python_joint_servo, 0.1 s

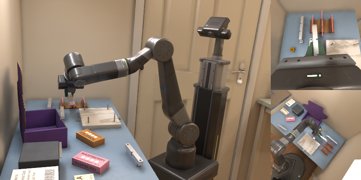R joints 24 30 70 -41 82 98, 465 -389 111, -26 -59 -76, -91 41 -1, 16. Torso joints 220. Base. Camera 1125 685 487, -69 -67 -26, -71 70 7
arm.servo_j([0.411, 0.530, 1.230, -0.716, 1.431, 1.710])
arm.gripper.move(0.016)
torso.move(0.220)
base.move(0.000, 0.000, 0.000)

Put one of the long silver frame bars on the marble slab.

arm.servo_j([0.339, 0.456, 1.348, -0.702, 1.476, 1.821])
arm.gripper.move(0.000)
